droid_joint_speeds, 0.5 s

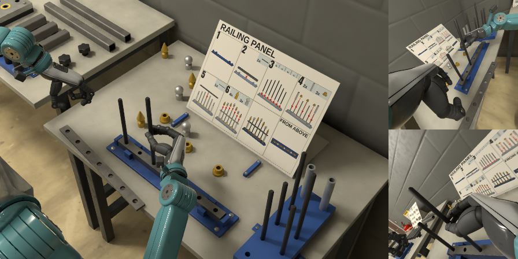R joints 25 28 -18 109 81 -36 44, 540 -76 164, 1 100 -7, 100 -2 -5, 6, tips 14 35 124, 23 56 126, 6 57 125. L joints 105 63 -93 126 83 -50 36, 456 148 171, -15 -21 -97, -82 58 0, 23, tips 17 -20 107, 16 -74 108, 6 -43 74. Torso joints 216. Base. Camera -44 -760 1117, 51 47 -73, 67 -74 0

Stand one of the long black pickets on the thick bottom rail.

[-0.05, -0.03, -0.01, -0.10, 0.13, 0.03, -0.22, 1.00, 0.000, 0.000, 0.000, 0.000, 0.000, 0.000, -0.001, -0.002, -0.002, 0.00, 0.00, 0.00, 0.00, 0.00, 0.00, 0.00, 0.76, 0.000, 0.000, 0.000, 0.000, 0.000, 0.000, 0.000, 0.000, 0.000, 0.000, 0.000, 0.000, 0.000]
